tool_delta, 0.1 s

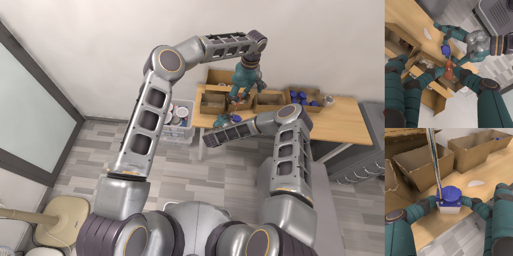R 294 1132 728, 56 49 66, 77 -3 -64, 56, tips 0 -44 223, 37 138 227, 0 40 225, -37 125 232. L 272 872 726, 3 100 0, -78 2 -62, 19, tips 0 26 231, 37 -124 233, 0 -21 233, -37 -124 232. Camera 1167, 0 86 51, 100 0 0

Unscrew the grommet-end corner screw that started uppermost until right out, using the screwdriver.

R500500500500500501485t500515495i500504497m500478492r500500500 L500500506500500455485t500483494m500527489r500500500
